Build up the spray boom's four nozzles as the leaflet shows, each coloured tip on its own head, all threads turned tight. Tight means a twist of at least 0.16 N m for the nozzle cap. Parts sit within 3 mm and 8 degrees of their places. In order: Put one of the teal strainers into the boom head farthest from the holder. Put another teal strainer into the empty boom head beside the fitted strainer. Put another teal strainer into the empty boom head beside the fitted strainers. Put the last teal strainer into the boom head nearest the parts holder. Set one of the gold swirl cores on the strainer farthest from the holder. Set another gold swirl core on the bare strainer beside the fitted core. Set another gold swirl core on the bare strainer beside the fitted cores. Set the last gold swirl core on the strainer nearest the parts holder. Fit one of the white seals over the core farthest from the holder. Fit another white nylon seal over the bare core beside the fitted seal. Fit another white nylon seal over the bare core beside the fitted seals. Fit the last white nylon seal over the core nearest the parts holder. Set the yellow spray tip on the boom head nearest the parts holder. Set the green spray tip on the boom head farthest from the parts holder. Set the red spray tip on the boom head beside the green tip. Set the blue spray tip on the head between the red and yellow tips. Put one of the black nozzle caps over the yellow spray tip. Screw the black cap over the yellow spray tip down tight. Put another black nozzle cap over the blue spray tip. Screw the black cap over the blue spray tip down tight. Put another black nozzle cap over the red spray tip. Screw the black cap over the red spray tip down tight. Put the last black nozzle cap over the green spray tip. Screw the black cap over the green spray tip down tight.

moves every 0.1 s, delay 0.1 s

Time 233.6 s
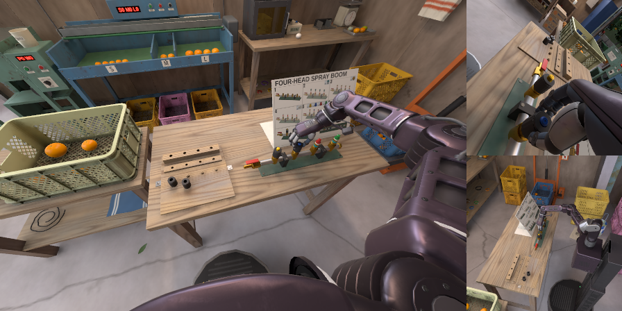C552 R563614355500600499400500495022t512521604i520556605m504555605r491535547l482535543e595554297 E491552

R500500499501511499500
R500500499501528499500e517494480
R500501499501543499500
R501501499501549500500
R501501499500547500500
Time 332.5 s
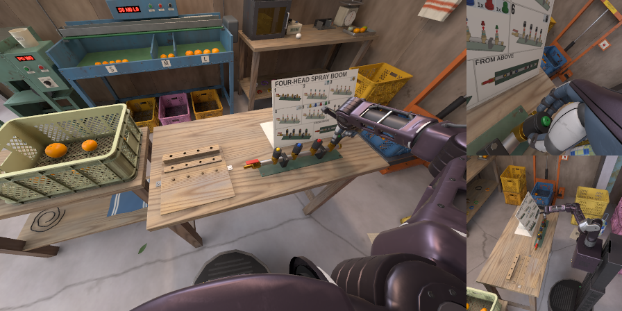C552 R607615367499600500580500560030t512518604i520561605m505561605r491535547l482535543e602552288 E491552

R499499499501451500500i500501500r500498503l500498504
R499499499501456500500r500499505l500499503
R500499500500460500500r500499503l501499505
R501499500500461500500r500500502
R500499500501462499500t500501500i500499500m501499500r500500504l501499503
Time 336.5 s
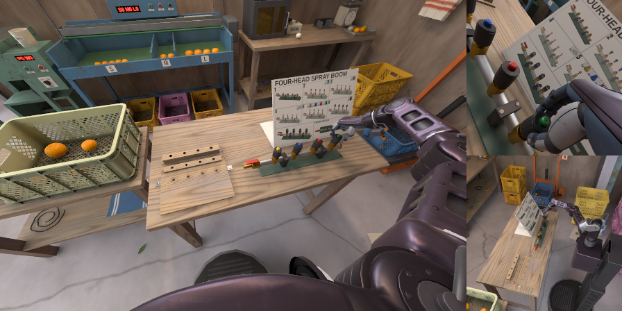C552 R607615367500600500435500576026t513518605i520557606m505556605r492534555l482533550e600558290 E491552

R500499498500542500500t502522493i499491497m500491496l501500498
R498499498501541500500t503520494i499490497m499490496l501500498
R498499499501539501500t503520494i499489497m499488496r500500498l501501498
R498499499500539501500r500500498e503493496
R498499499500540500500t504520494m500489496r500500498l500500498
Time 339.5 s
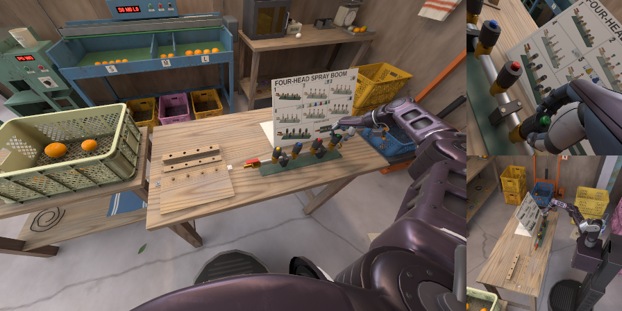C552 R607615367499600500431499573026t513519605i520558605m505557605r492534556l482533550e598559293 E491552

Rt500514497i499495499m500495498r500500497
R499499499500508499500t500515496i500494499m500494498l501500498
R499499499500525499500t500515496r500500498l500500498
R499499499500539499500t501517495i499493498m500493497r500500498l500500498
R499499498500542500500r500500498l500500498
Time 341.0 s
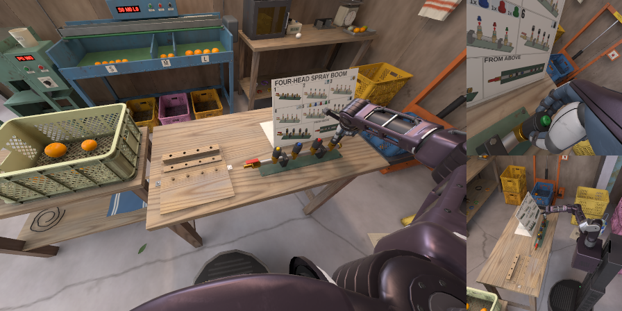C552 R606615367499600501585500553023t512522604i520556605m505557605r492534548l482534543e601554289 E491552

R499498499499508499500t500498500i500502500m500502500e494495508
R499499498499477500500t500497500i500504500m500504500
R499499498499454500500t501496500i500505500m500504500
R500499498500444500500i500503500
R500500498500445500500m500501500r500500503l500500501
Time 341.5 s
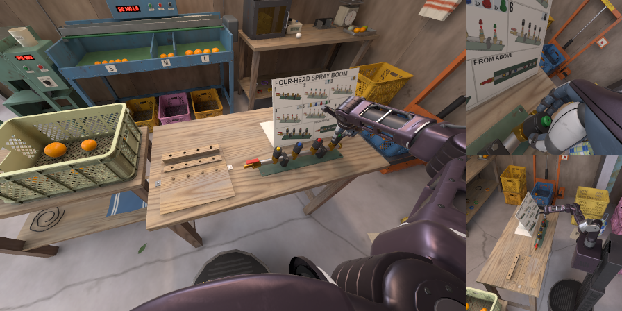C552 R606615367500600500581500558030t512518604i520560605m505562605r492534548l482534543e602553288 E491552

R499500498500451500500i500501500r500499503l500499504
R500499499501456500500
R500499500501458500500r500500504
R501499500500460500500r500500504
R500499500500462499500l500500501
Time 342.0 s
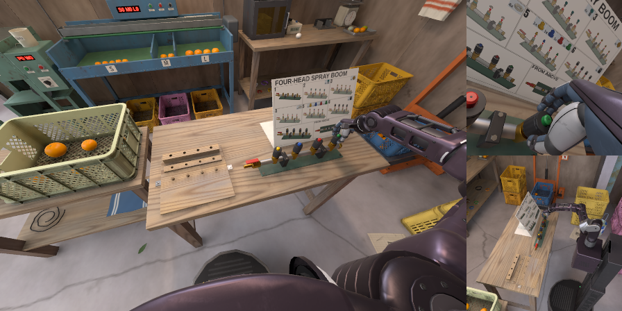C552 R606615367500600500508500600034t512516604i520562605m505563605r492534552l482533547e607553279 E491552

R499499500501461500500t501505500i499495500m500495500r500500502l501500503
R498499500500458500500
R498499500501457500500t500505500i500495500m500495500
R497499499501474500500t500504500i500501500m500495500
R498499499501496500500t500499500i500501500m500495500
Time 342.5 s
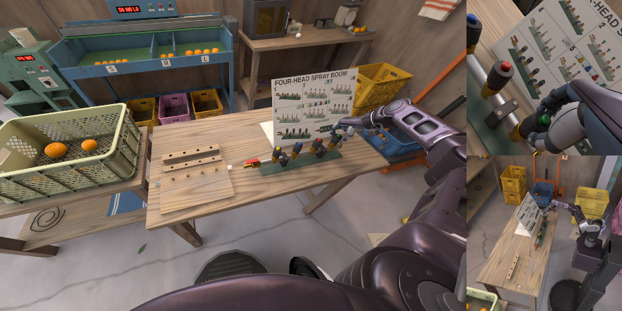C552 R607615367500600500440500580026t513520605i520559605m505558605r492534555l482533550e601558289 E491552

R499499498500520499500t500502500i500499500m500499500
R500500498499536499500t500510498i500495499m500497498r500500499l500500499e519487471
R499499498500542500500t502518495i499491498m500493496r500500498l500500498
R499499499501541500500t503522493i499489497m500489495r500500497
R498499499501539500500l500500498
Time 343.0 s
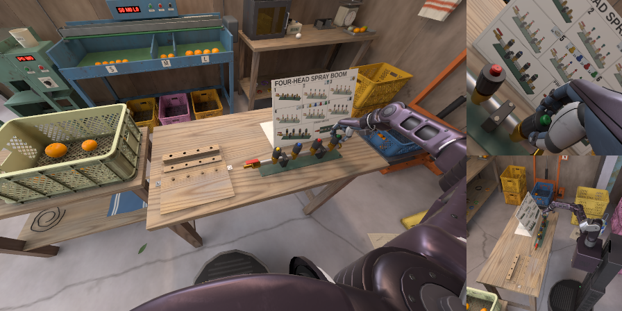C552 R607616367500600499471501596024t512521604i520558605m505557605r492534554l482533549e605555282 E491552

R498499499501539501500m499488496r500500498l500500498
R498499499500541501500i498489497r500500498
R498498500500543500500t504520494r500500498l501500498
R498498500500548499500
R498499500500552500500r500500498l500501498e485500527
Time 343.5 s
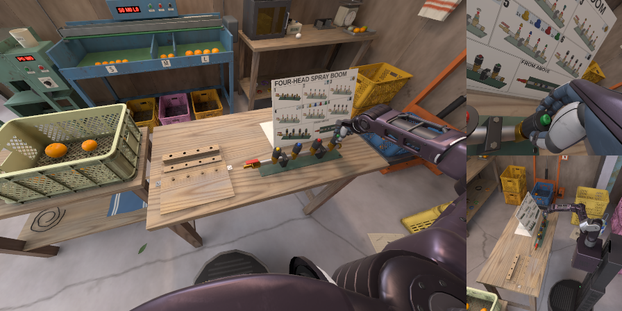C552 R607616367499600500542501591022t512522604i520557605m505557605r492534551l482533546e606554280 E491552

R499499500500553500500
R498498500500550499500t503515496i499492498m500492497l500500499e476499535
R498499499500535499500t501505499i500498499m500498499r500500501l500499500
R498498499500513500500t500499500i500502500m500502500l500500501e492493511
R499498499499482500500t501497500i500504500m500503500l501500501
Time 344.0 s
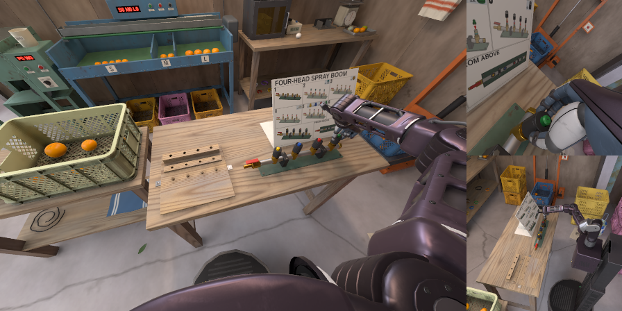C552 R607615367500600501596500528024t511521605i520558605m504557606r492533550l482533545e597552294 E491552

R499499499500457500500t501495500i500505500m500505500
R500499498500445500500t501495500i500505500m500505500r500500502l500499502
R500499498500444500500i500502500m501503500l500499502
R499499499500449500500t500499500l500499502
R499499499500455500500r500500502
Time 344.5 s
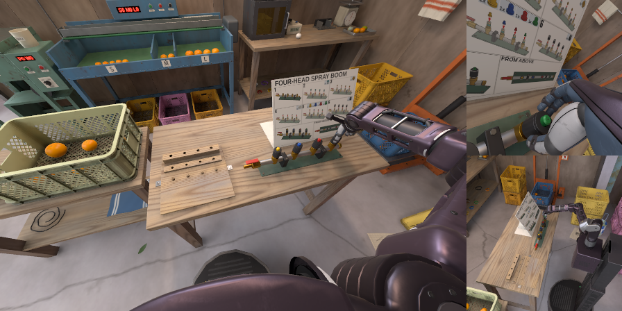C552 R606615367499600500555501583035t512515605i520563605m505563606r492533552l482533547e605552283 E491552

R500499499501459500500l500500502
R500499500501461500500r500500502
R500499500501462500500
R499499500500462500500t500505500i500496500m500494499r500500502l500500501
R499499500500459499500
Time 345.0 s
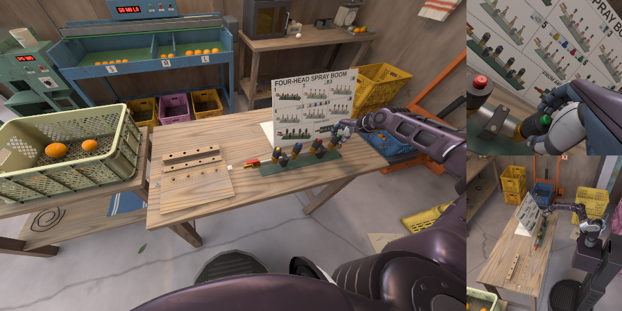C552 R607615367500600500484500599035t512515605i520563605m505563606r492533554l482532549e606554280 E491552

R498499500501456500500t500505500i500496500m500494500
R497499499501469500500t500505500i500496500m500496500
R497499499501490500500t501500500i500496500m500501500
R499499499500513500500t500501500i500496500
R500499498499531500500i500495500
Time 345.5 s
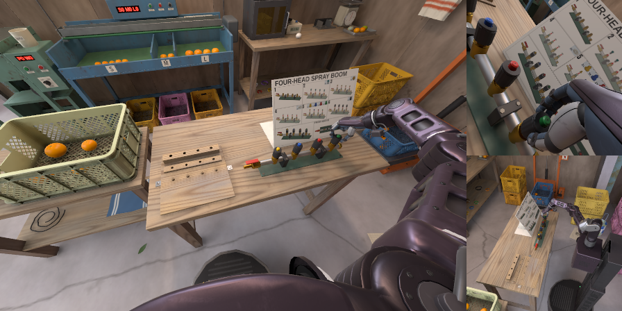C552 R607615367500600500437500578026t513518605i520557605m505558605r492533556l482532550e601558288 E491552

R500499498500541500500t500507498i499499499m500497499r500501499
R499499498501541500500t501513497i499496498m500493498r500500498l500501499
R499500499501540500500t502518495i498492497m500491497r500500497l501500498
R499499500500540500500t502520494i498489497m499489496l501500498
R499499500500540500500r500500497l501500498
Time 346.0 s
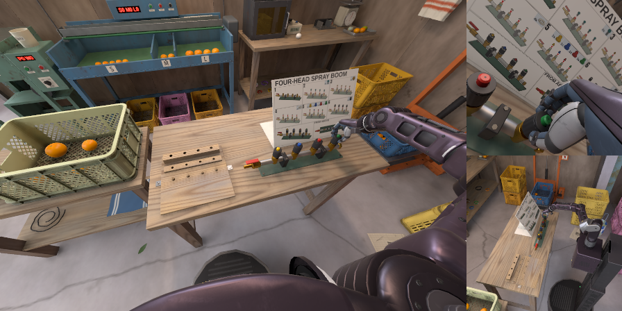C552 R607615367500600500501500600023t512522604i520556605m505558605r492534553l482533548e607553279 E491552

R499499500501542500500l500500498e497497507
R500499499501547500500r500500498l500500498
R500499500500551500500r499500498l500500498
R500499500500554500500t502517495i498491498m501490497r499500498e481500531
R500499499500553500500t502512497i499493498m501493498r500500498l500500499
